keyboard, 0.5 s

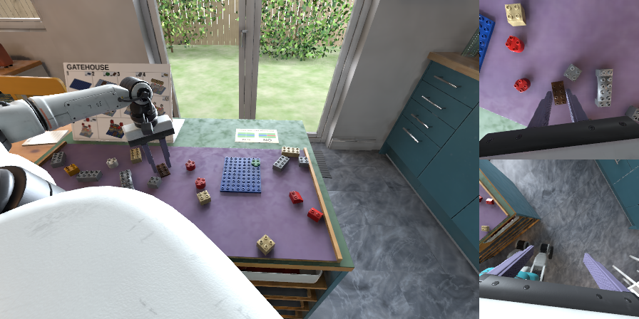R 396 157 -90, 0 100 0, 67 0 -74, 128. L -264 471 510, 0 100 0, -84 0 -54, 36. Base. Head 48 41. Camera 504, 0 66 75, 100 0 0

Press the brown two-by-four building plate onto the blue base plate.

L> f4 x36
